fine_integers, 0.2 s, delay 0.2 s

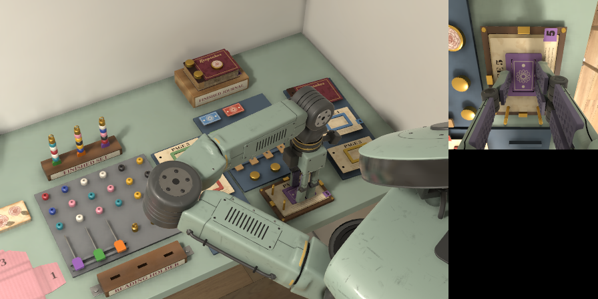R 512 -246 33, 0 0 -100, -93 36 0, 33. Base. Camera -27 692 1328, 42 -52 -74, -76 -64 2
51170,-24585,3265,17716,-25936,-33,3338,0,0,0

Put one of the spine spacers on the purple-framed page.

51166,-24578,4173,17706,-25942,-32,7658,-8,16,1
